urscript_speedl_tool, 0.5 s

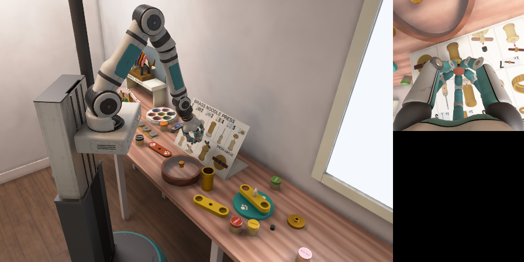R 29 851 1320, 31 93 20, 47 -33 82, 22, tips 0 -18 147, 18 -6 147, 12 16 146, -11 15 147, -18 -6 146. Base. Camera 1004, 2 52 85, 100 -4 0

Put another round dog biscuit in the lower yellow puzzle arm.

speedl(in_tool([-0.219, -0.079, 0.017, 0.23, -0.03, 0.05]), a=5)
rq_move(227)
set_thumb([0.000, 0.000, 0.000])
set_index([0.000, 0.000, 0.000])
set_middle([0.000, 0.000, 0.000])
set_ring([0.000, 0.000, 0.000])
set_little([0.000, 0.000, 0.000])
set_base([0.000, 0.000, 0.000])
